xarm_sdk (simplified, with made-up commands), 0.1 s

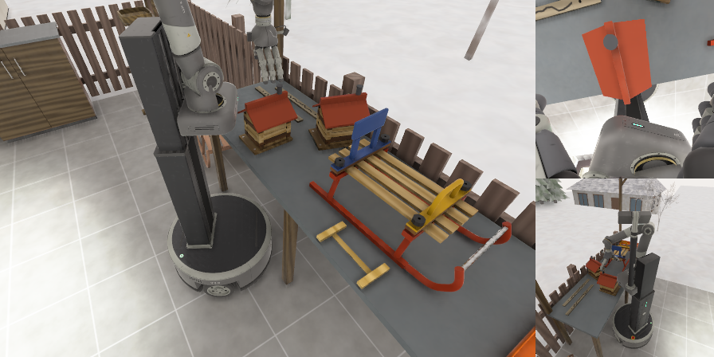R 283 171 361, 0 0 -100, 27 -96 0, 152, tips 0 -120 156, 30 118 160, 0 117 161, -30 118 160. Base. Camera 282 -1000 867, 0 72 -69, 100 -2 -2
arm.set_servo_cartesian([282.9, 170.7, 360.6, 179.9, 0.0, 15.5])
arm.set_gripper_position(850)
arm.move_thumb(0.0, -119.9, 155.7)
arm.move_index(30.3, 118.4, 160.1)
arm.move_middle(0.0, 117.5, 160.6)
arm.move_ring(-30.3, 118.3, 160.1)
base.move(0.0, 0.0, 0.0)

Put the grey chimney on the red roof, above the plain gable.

finish()
